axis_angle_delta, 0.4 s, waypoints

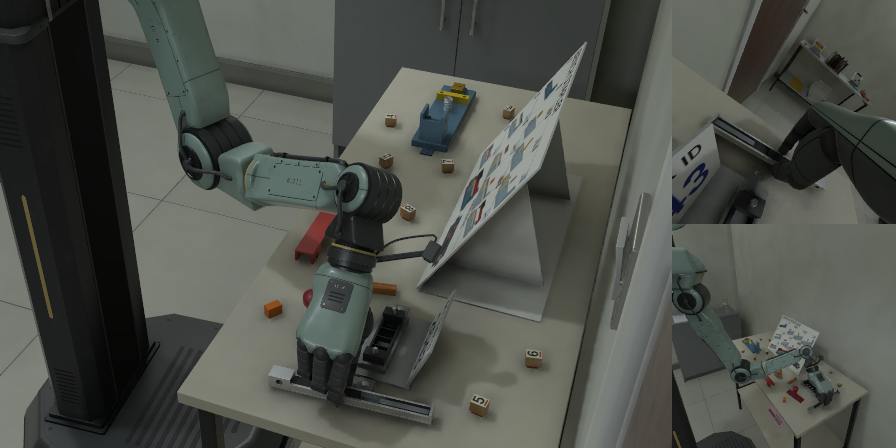R 504 -386 24, -1 -4 -100, -10 -99 4, 5, tips 19 38 148, 21 72 150, 8 53 85, -13 49 75. Base. Camera 702 -1189 911, -20 78 -60, 96 27 2

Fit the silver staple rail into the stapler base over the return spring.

position: 0.1 1.8 7.6; rotation: -0.04 -0.04 1.00 3.9; gripper: 0.0; thumb: 0.2 2.0 -0.6; index: 0.3 -1.9 -0.7; middle: 0.0 0.0 -0.6; ring: 0.0 0.1 -0.4
